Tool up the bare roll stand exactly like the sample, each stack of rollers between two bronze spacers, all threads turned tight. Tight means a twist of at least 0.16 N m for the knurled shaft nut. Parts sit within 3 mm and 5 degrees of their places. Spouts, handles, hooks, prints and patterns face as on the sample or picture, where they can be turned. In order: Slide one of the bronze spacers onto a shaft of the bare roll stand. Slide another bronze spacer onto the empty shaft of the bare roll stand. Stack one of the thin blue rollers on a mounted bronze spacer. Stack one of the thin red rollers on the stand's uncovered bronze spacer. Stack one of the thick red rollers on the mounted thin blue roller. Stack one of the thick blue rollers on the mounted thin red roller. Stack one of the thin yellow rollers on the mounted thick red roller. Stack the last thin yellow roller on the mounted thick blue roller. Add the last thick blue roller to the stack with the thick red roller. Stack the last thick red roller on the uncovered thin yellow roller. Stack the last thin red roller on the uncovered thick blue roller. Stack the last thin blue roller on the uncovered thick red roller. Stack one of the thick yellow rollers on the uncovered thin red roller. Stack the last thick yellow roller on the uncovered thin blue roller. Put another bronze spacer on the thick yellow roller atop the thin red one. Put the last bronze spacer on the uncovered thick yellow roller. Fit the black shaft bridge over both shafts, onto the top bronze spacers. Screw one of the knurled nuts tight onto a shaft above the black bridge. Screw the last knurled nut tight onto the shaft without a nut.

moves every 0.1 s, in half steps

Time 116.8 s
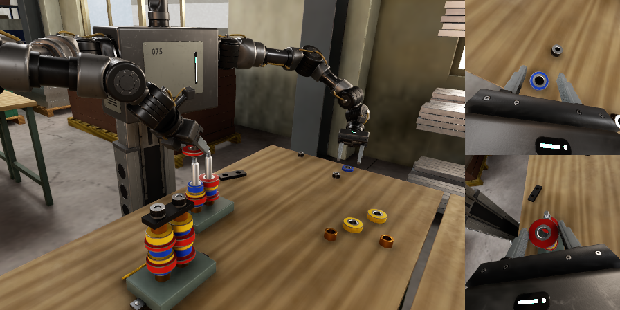C522 R478575450532567567590500456059e396515381 L614619539471567431408500539062e578533604

R500510500 L500508500
R502522499 L502518499502498499500
R503530501 L502526499
R500530500 L500528500
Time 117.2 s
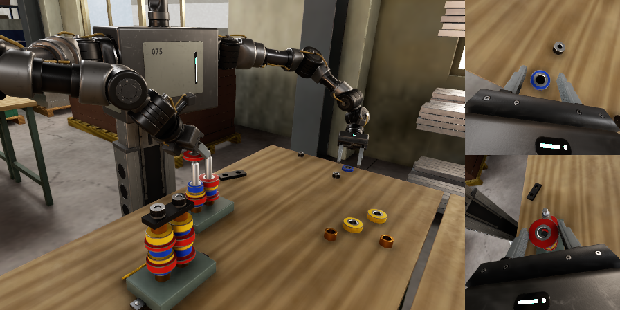C522 R478580450532567567590500456059e397517381 L614623539472567431408500538062e579535603

R498534501 L498526501
R498538501 L500520500500500500460
R500550500 L500512500500500500460
R498562501 L500506500500500500460
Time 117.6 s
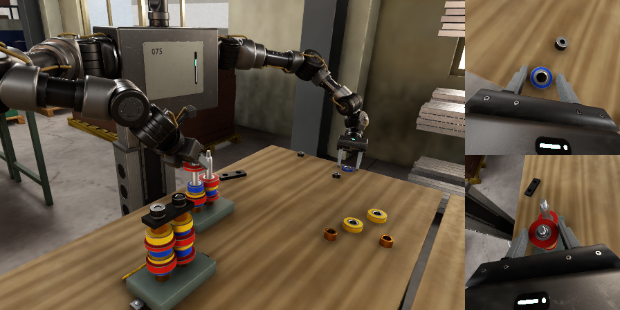C522 R478588450532567567590500456059e398522381 L614626539472567432408500538050e579537602

R500560500500498500500e515528501 L500500500500500500460
R498548501 L500498500500500500460
R498532501 L500498500499500498490
R498522501500500500513 L498500501499500498490
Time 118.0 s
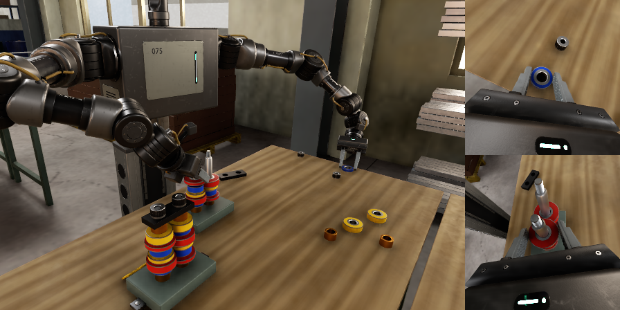C522 R478597450532567567590500457059e400527381 L614627539472567431408500538043e579537602

L498498501500500500490
hold
R500500500
hold
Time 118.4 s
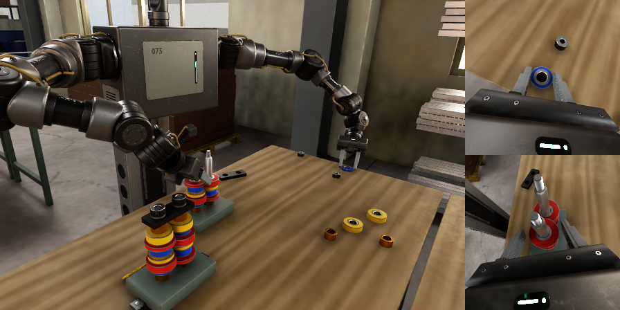C522 R478598450532567567590500457072e400528381 L614627539472567432408500538043e579537602

hold
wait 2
R494490485 L494482496
R490478468 L483464489500502500500
R489456442 L458444473500506500500
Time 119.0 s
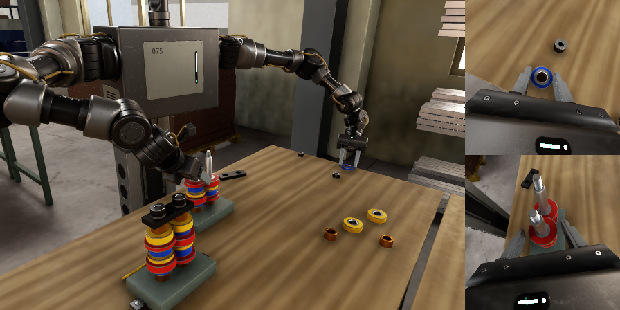C522 R477596447532567567590500457072e398527381 L613624538472567432408500538043e579535603

R498440426500500500497 L433434459500510500500
R527432425 L414434447500514500500
R562436438 L408440443498516501500
R592450454 L406448439498516501500
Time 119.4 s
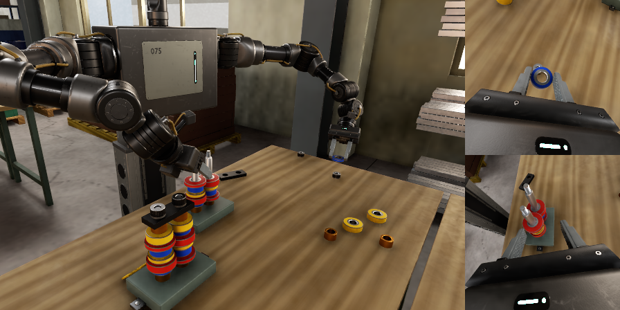C522 R481584434532566567590500457069e397519381 L598611529467568434411501545043e576529610

R607462459 L404452440499514503500e499480509
R600478447 L402454439501514502500
R587490424 L399454438500516500500
R564504403 L399458436500516500500
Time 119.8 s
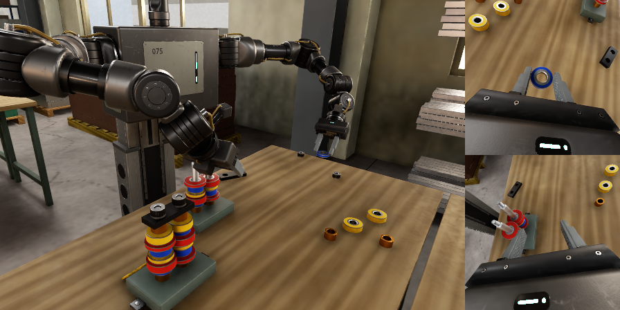C522 R501579423531567568591500458069e414515383 L579603517460567438416500554043e576526610

R550514391 L399458436498516501500
R536520388 L399460438499516503500
R527522391 L399460438500516500500
R514520413497502499500 L399462438500516500500e525486443
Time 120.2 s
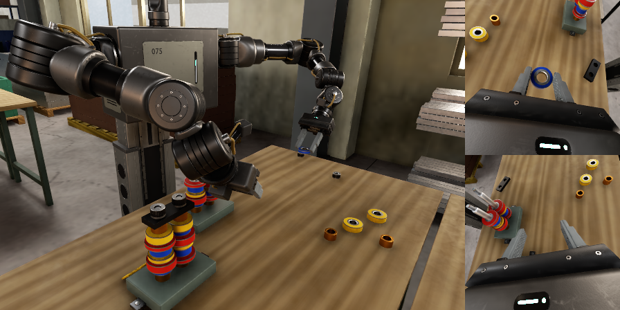C522 R509582402532566568590500457069e428514386 L560595504454567442422500562043e579525603

R506514438 L399462436500516500500e527484432
R502510465 L397462437501516502500e525484420
L397462437498514501500e524486416
L399464438498514501500e520482407
